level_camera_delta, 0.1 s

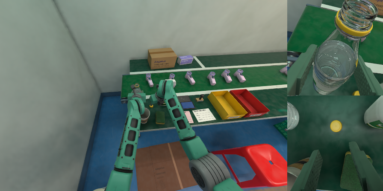R 81 596 415, -16 96 24, 94 8 33, 47. L -45 533 480, -2 48 88, 100 0 2, 61. Base. Head -26 50. Camera 697, 0 77 64, 100 0 0

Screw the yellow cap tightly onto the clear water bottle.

R489516516485501490500 L482488499501500500494 B500500500 E500500
